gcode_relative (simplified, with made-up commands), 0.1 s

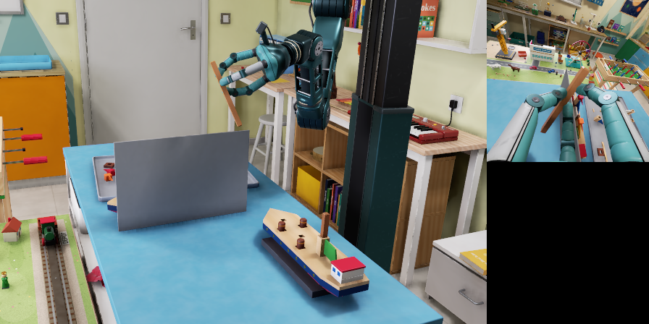R 461 328 386, 91 -1 -40, -11 -97 -22, 22, tips 0 -11 155, 21 12 156, -21 12 156. Base. Camera 690 1544 624, -21 -92 -34, -98 21 3

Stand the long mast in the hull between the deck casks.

G91 G1 X-13.9 Y18.9 Z0.3 A-1.1 B-2.2 C1.6 S6.8
